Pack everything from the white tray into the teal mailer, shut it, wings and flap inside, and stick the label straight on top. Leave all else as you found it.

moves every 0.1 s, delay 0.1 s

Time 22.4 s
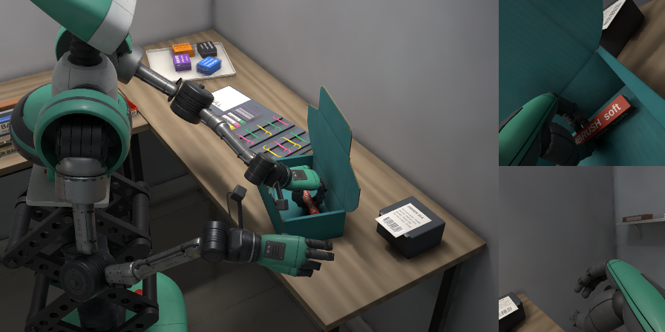C537 R537732482569558544571459443024t515527624i524566625m506566625r490541566l478539559e415758490 L542775571518593531406525477017t515469624i523437626m507437625r490457556l478459551e463729621

Le497504498
Le491512495
L500499501e486518491
L500500502t500485496i499509498e484520489
L500500502500499499500e483518487
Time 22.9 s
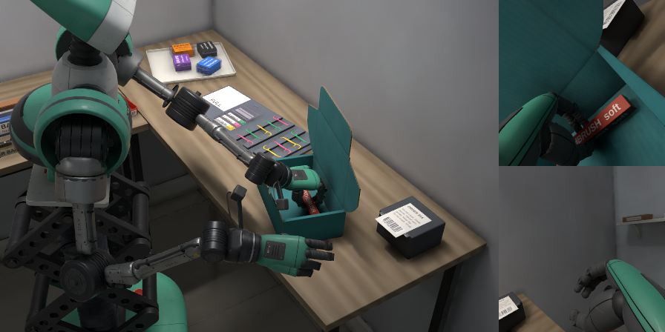C537 R537732482569558544571459443024t515527624i524566625m506566625r490541566l479539559e415758490 L542775571517594531406525477017t515469624i523437626m507437625r490457556l478459551e458735618

Le483517486
L500500501
Le494505495
hold
hold
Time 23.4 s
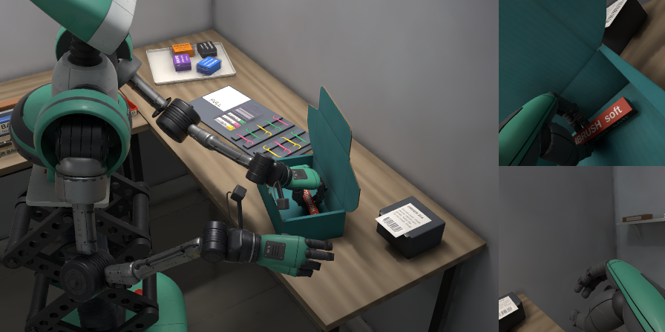C537 R537732482569558544571459443024t515527624i524566625m506566625r490541566l478539559e415758490 L542775571518593531406526477017t514470625i524438626m507437625r490457556l478459551e453740614

hold
Lt501492498i500504499m500503499
L499499500t499500500i500501500m500501500e503498503
L498499499t500501500i500499500m500499500e505497505
L498499499t500501500i499498500m500499500e505497505
L498499499t500501500i500497500m500498500e504497504
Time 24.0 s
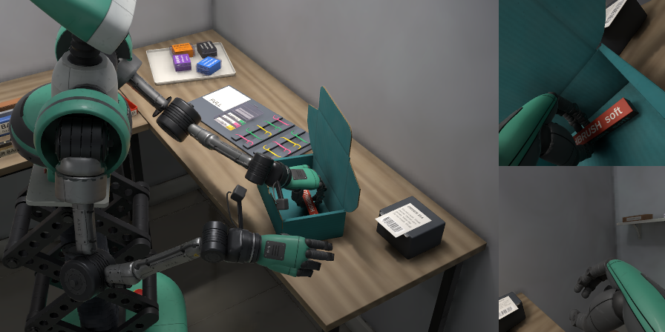C537 R537732482569558544571459443024t515527624i524566625m506566625r490541566l479539559e415758490 L542775571518593531406526477021t514472625i524436626m507435626r490457556l478459551e454739615

L498497499t500502500i500497500m500497500e504496504
L498487500t501507499i500492499m500492499r500501504l500500502e507493506
L498475500t501506499m500494499l500501503e512488509
L493460498i500496500m500497500r500503504l501502506e517481513
L487451499500501500500i500498500m500499500r500501505e520475518
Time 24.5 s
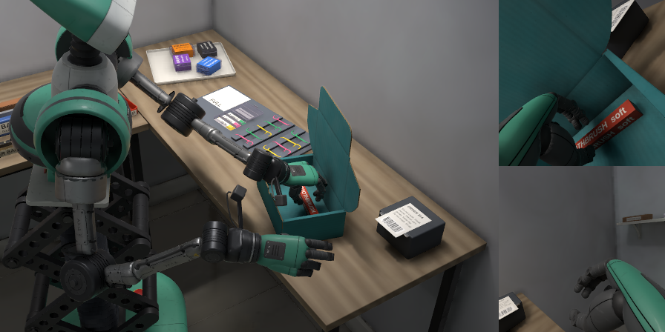C537 R537732482569558544571459443024t515527624i524566625m506566625r490541566l479539559e415758490 L541768570518593531406526476034t515478624i524429625m507428625r490458559l478459554e459734619

L482453511500504500500t500506500i500494500m500494500r500501505l500500503e519477533
L481462526499507501500t500512501i500489500m500488500r500500504l500500502e510487546
L482476543499510501500t500516500i500485500m499484500l500500502e498500559
L485486554498511501500t500513500i500488500m499488500e486508565
L486495559499512501500m500493500e476512566
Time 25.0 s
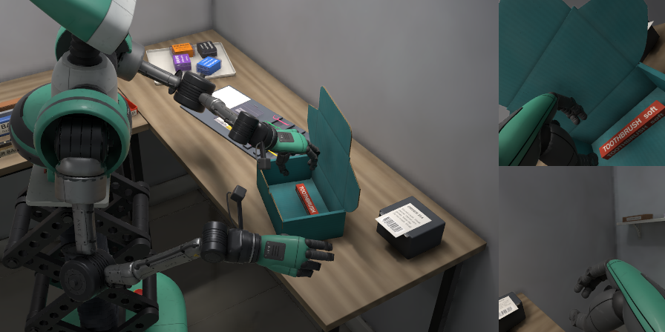C537 R537732482569558544571459443024t515527624i524566625m506566625r490541566l479539559e415758490 L533750582521594528404526486062t515492624i524414626m506414625r490460565l479461559e461730643

L486497559499512501500e470508564
L486499559499512501500e466502563
L487500558500511501500e463495561
L487502558500510501500e459490557
L488503557501509501500e456484553
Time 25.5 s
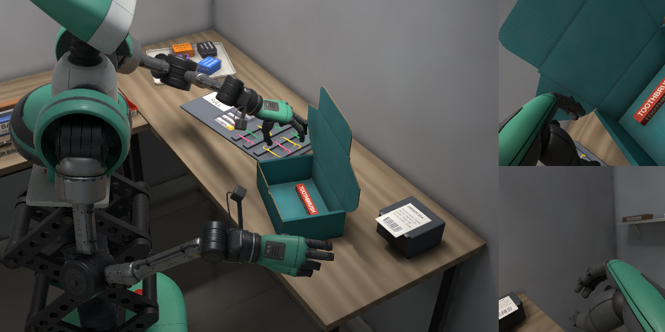C537 R537732482569558544571459443024t515527624i524566625m506566625r490541566l478539559e415758490 L525749611524595521403523506072t514497624i524410626m507410625r490460566l478460559e444730675

L487505557501509501500e454480548
L487506556502508501500e453475543
L486506556502507501500e453470538
L485505555502506502500e453464533
L484505555502506502500
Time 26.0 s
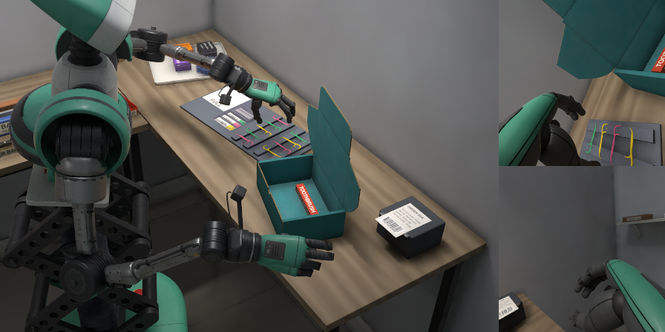C537 R537732482569558544571459443024t515527624i524566625m506566625r490541566l478539559e415758490 L518752640525595520404521520072t514497624i524410626m507410625r490460566l478460559e420717696

L483504554503506502500
L481505554504505503500
L480503554504504503500
L479503553503504503500
L478502552503504502500
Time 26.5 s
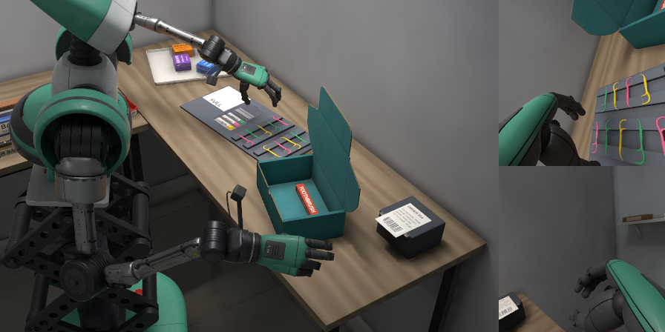C537 R537732482569558544571459443024t515527624i524566625m506566625r490541566l478539559e415758490 L508754667523595523406516529072t514497624i524410626m507410625r490460566l478460559e399694703

L478502552504504502500
L477503552504504503500
L476503551504504503500
L476503551503505503500e484471492
L477503551503505502500e485484494
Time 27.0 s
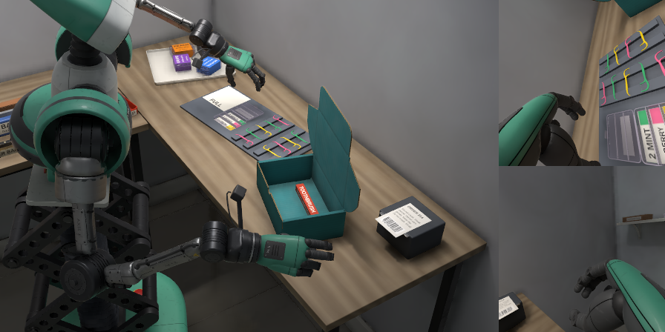C537 R537732482569558544571459443024t515527624i524566625m506566625r490541566l478539559e415758490 L496755694521594527407510537072t514497624i524410626m507410625r490460566l478460559e388675700

L478502552503505502500e485495496
L478502552504505501500e485506498
L477503551503506501500
L478502551503506501500
L478501552503506501500
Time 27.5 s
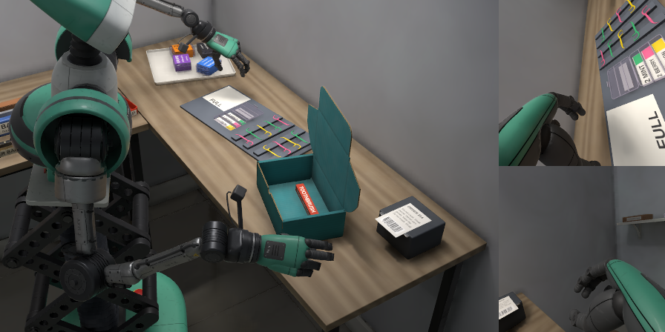C537 R537732482569558544571459443024t515527624i524566625m506566625r490541566l479539559e415758490 L482756724521593532411505545072t514497624i524410626m507410625r490460566l478460559e380678699

L477502552504506500500
L477502553504507500500
L477501553503507500500
L478501550503506500500
L482501541503505500500
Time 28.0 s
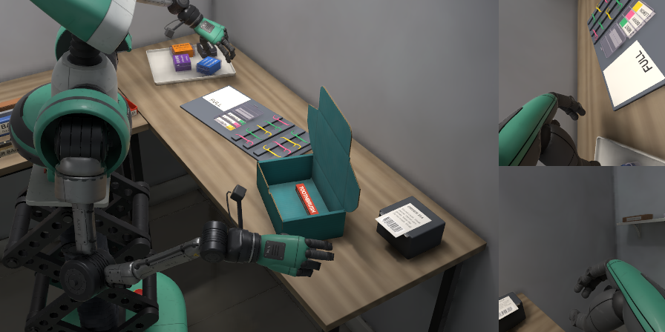C537 R537732482569558544571459443024t515527624i524566625m506566625r490541566l478539559e415758490 L471757748523591534415502553072t514497624i524410626m507410625r490460566l478460559e381685700

L487500530
L493499516501502500500
L497500506
hold
hold
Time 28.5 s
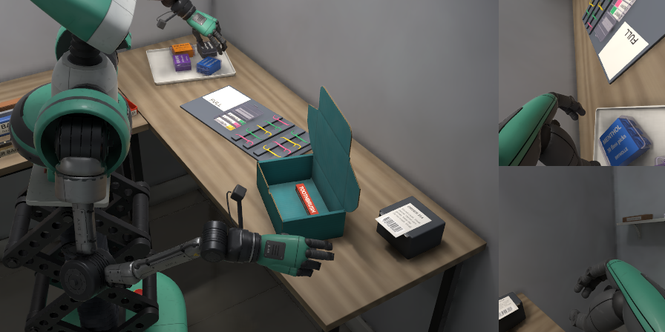C537 R537732482569558544571459443024t515527624i524566625m506566625r490541566l478539559e415758490 L466757759525591534418501557072t514497624i524410626m507410625r490460566l478460559e384687701

L499510504500499501500
L497520509500498501500
L497527511500498500500
L498527510501498500500
L499524506
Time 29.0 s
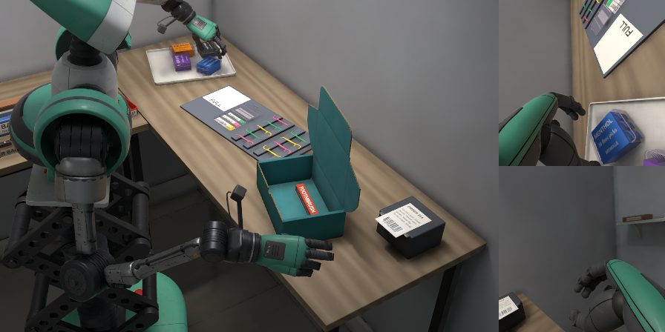C537 R537732482569558544571459443024t515527624i524566625m506566625r490541566l479539559e415758490 L465765762523591535417500555072t514497624i524410626m507410625r490460566l478460559e388690702

L499521502500499500500
L500518500
L500516500
L500511500
hold
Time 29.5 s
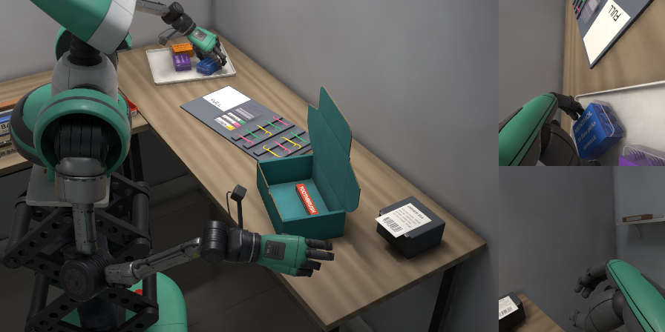C537 R537732482569558544571459443024t515527624i524566625m506566625r490541566l479539559e415758490 L465775763523591536416500554072t514497624i524410626m507410625r490460566l478460559e392693703

hold
Lt501497500i500502500m500503500
Lt501494500i500504500m500505500
Lm500505500
Lt500495500i500504500m500505500
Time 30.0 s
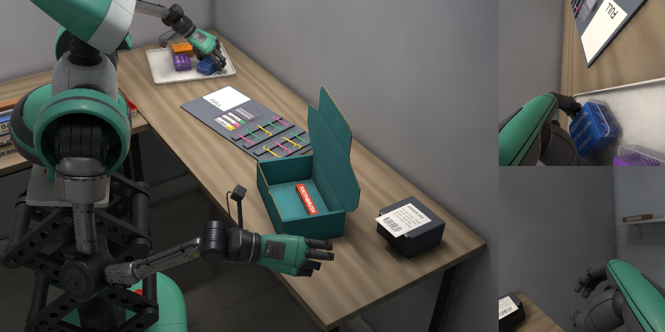C537 R537732482569558544571459443024t515527624i524566625m506566625r490541566l479539559e415758490 L465776763523591536416499554063t515492624i524414626m507414625r490460566l478460559e392693703

Lt500495500i500504500m500505500
Lt500495500i500504500m500505500
Lt500496500i500504500m500505500
Lt500501500i500505500m499500500
Li500505500m500499500
